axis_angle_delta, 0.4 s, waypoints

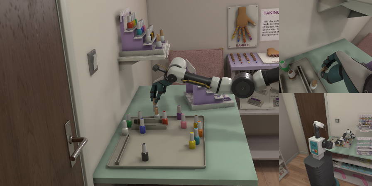R 780 -230 101, 26 22 -94, 68 -74 1, 11, tips 15 34 124, 23 59 125, 6 60 125, -10 43 56, -22 42 51. Base. Camera 250 1354 691, 34 -89 -31, -94 -33 -8

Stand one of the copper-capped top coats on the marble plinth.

position: 0.1 -0.7 -0.2; rotation: 1.00 0.04 -0.01 0.5; gripper: 0.0; thumb: 0.1 1.0 -0.3; index: -0.1 -0.5 -0.1; middle: 0.0 -0.6 -0.2; ring: 0.0 0.0 0.0; little: 0.0 0.0 0.0
base: 0.1 -0.3 0.0
